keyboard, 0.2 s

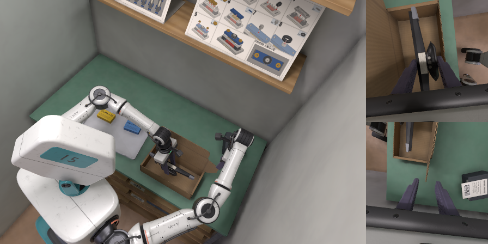R 332 1115 516, -8 100 4, 48 0 88, 41. L 106 1241 534, 22 97 -12, -48 0 -88, 50. Base. Camera 2179, 12 83 54, 99 -14 0

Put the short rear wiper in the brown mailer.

L> d7 f2 s4 x10
